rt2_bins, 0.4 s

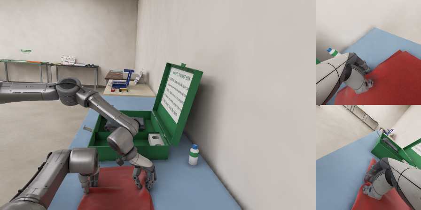R 554 -16 20, 1 4 -100, 14 99 4, 17, tips 16 37 133, 25 69 134, 6 71 134, -11 69 132. L 772 -46 17, -3 0 -100, -99 13 3, 10, tips 17 -41 131, 24 -67 135, 6 -69 134, -11 -69 132. Base. Camera 584 -687 557, 32 91 -26, 95 -31 8

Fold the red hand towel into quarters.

0 128 128 128 129 129 128 255 132 149 117 127 115 123 128 120 125 128 126 128 125 128 128 129 130 128 249 130 114 124 127 136 126 128 131 127 128 132 128 128 128 128
